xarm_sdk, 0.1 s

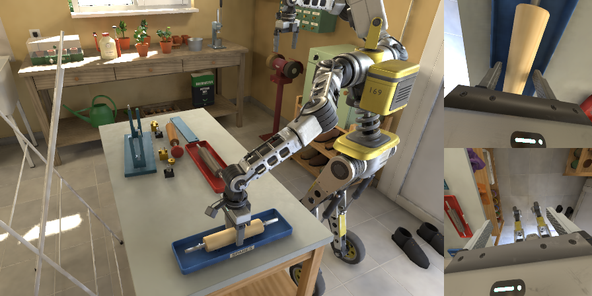R 436 31 412, 0 0 -100, 0 -100 0, 110. L -63 720 35, 0 0 -100, 98 -20 0, 64. Base. Camera -563 1130 720, 70 -51 -51, -59 -81 0
right.set_servo_cartesian([436.2, 31.4, 412.3, -180.0, -0.1, -0.1])
right.set_gripper_position(850)
left.set_servo_cartesian([-63.4, 720.4, 34.6, 179.8, 0.0, 78.2])
left.set_gripper_position(495)
base.move(0.0, 0.0, 0.0)

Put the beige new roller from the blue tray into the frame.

right.set_servo_cartesian([436.3, 31.2, 412.2, -180.0, -0.1, -0.1])
left.set_servo_cartesian([-64.0, 720.4, 28.3, 179.9, -0.1, 78.2])
base.move(-0.1, 0.0, 0.0)
